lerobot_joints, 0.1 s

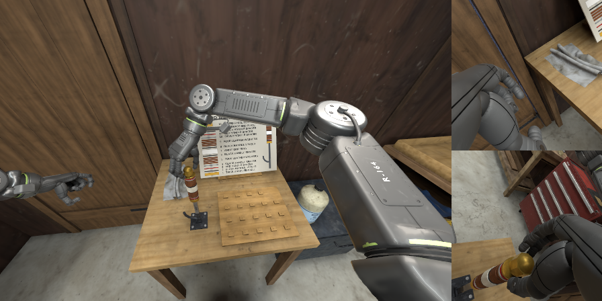R joints 102 20 -92 83 134 -76 -67, 461 28 301, 1 0 -100, -58 81 0, 34, tips 13 16 104, 20 62 106, 6 62 105, -8 34 55, -18 33 50. L joints 88 79 -94 93 111 -48 -3, 523 370 201, -9 -33 -94, -97 26 0, 26, tips 13 -13 91, 13 -66 91, 6 -37 63, -8 -33 55, -18 -33 50. Torso joints 719. Base. Camera 138 -16 621, 76 -16 -62, -21 -98 0
{"right_j1.pos": 101.7, "right_j2.pos": 20.3, "right_j3.pos": -92.3, "right_j4.pos": 82.5, "right_j5.pos": 133.7, "right_j6.pos": -76.5, "right_j7.pos": -66.9, "right_grip.pos": 42, "right_thumb_x.pos": 12.6, "right_thumb_y.pos": 15.6, "right_thumb_z.pos": 104.5, "right_index_x.pos": 19.9, "right_index_y.pos": 62.3, "right_index_z.pos": 105.8, "right_middle_x.pos": 5.6, "right_middle_y.pos": 62.3, "right_middle_z.pos": 105.3, "right_ring_x.pos": -8.4, "right_ring_y.pos": 33.9, "right_ring_z.pos": 55.4, "right_little_x.pos": -18.2, "right_little_y.pos": 33.1, "right_little_z.pos": 49.7, "left_j1.pos": 88.1, "left_j2.pos": 79.0, "left_j3.pos": -93.8, "left_j4.pos": 93.2, "left_j5.pos": 111.3, "left_j6.pos": -47.9, "left_j7.pos": -3.3, "left_grip.pos": 32, "left_thumb_x.pos": 13.3, "left_thumb_y.pos": -13.1, "left_thumb_z.pos": 90.6, "left_index_x.pos": 13.2, "left_index_y.pos": -65.8, "left_index_z.pos": 91.5, "left_middle_x.pos": 5.5, "left_middle_y.pos": -37.0, "left_middle_z.pos": 62.7, "left_ring_x.pos": -8.5, "left_ring_y.pos": -33.2, "left_ring_z.pos": 55.1, "left_little_x.pos": -18.1, "left_little_y.pos": -32.6, "left_little_z.pos": 49.8, "t1.pos": 718.8, "forward.pos": 0.0, "left.pos": 0.0, "turn_left.pos": 0.0}

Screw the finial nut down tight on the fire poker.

{"right_j1.pos": 101.8, "right_j2.pos": 20.3, "right_j3.pos": -92.3, "right_j4.pos": 82.5, "right_j5.pos": 133.7, "right_j6.pos": -76.5, "right_j7.pos": -66.8, "right_grip.pos": 39, "right_thumb_x.pos": 12.6, "right_thumb_y.pos": 18.1, "right_thumb_z.pos": 104.5, "right_index_x.pos": 19.9, "right_index_y.pos": 58.8, "right_index_z.pos": 105.8, "right_middle_x.pos": 5.6, "right_middle_y.pos": 59.8, "right_middle_z.pos": 105.3, "right_ring_x.pos": -8.5, "right_ring_y.pos": 34.1, "right_ring_z.pos": 55.5, "right_little_x.pos": -18.1, "right_little_y.pos": 33.1, "right_little_z.pos": 49.8, "left_j1.pos": 88.1, "left_j2.pos": 79.0, "left_j3.pos": -93.8, "left_j4.pos": 93.3, "left_j5.pos": 111.3, "left_j6.pos": -47.9, "left_j7.pos": -3.2, "left_grip.pos": 32, "left_thumb_x.pos": 13.3, "left_thumb_y.pos": -13.8, "left_thumb_z.pos": 90.6, "left_index_x.pos": 13.1, "left_index_y.pos": -65.6, "left_index_z.pos": 91.6, "left_middle_x.pos": 5.5, "left_middle_y.pos": -37.0, "left_middle_z.pos": 62.8, "left_ring_x.pos": -8.9, "left_ring_y.pos": -33.5, "left_ring_z.pos": 55.3, "left_little_x.pos": -17.9, "left_little_y.pos": -32.6, "left_little_z.pos": 49.8, "t1.pos": 718.8, "forward.pos": 0.0, "left.pos": 0.2, "turn_left.pos": 0.0}
